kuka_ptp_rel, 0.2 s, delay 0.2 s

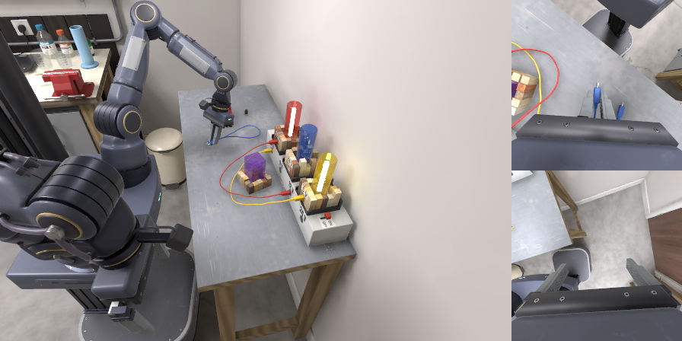R joints -9 -15 -17 103 -23 81 -8, 312 -369 294, 14 0 -99, 0 -100 0, 110. L joints 63 31 58 111 -35 69 -121, 342 288 77, -23 -25 -94, -71 71 -2, 12. Torso joints 509. Base. Camera 452 -573 754, 5 72 -70, 100 -3 4

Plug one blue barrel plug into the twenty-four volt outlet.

L: PTP_REL {A1 -4.92, A2 -3.90, A3 0.14, A4 5.25, A5 4.43, A6 -8.10, A7 14.26}
L: GRIP(0.0)
